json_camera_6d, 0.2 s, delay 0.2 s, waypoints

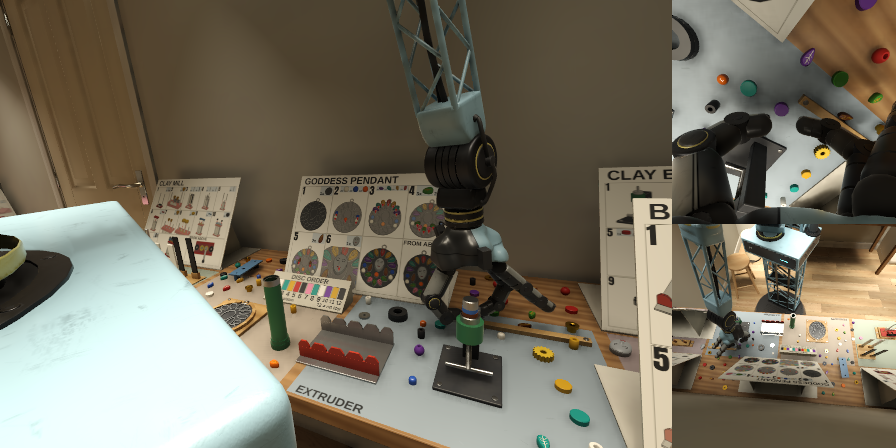R 242 166 567, 17 95 27, 98 -20 6, 27, tips 0 -26 157, 30 125 157, 0 24 160, -30 123 159. Camera 1141, -8 -96 -26
{"arm": {"position": [0.242, 0.166, 0.567], "rotation": [-0.110, -0.251, 0.962, 0.979, -0.197, 0.060], "gripper": 0.027, "thumb": [0.000, -0.026, 0.157], "index": [0.030, 0.125, 0.157], "middle": [0.000, 0.024, 0.160], "ring": [-0.030, 0.123, 0.159]}}

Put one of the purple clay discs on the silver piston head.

{"arm": {"position": [0.243, 0.182, 0.571], "rotation": [-0.110, -0.251, 0.962, 0.978, -0.197, 0.060], "gripper": 0.027, "thumb": [0.000, -0.027, 0.157], "index": [0.030, 0.124, 0.157], "middle": [0.000, 0.024, 0.160], "ring": [-0.030, 0.125, 0.156]}}
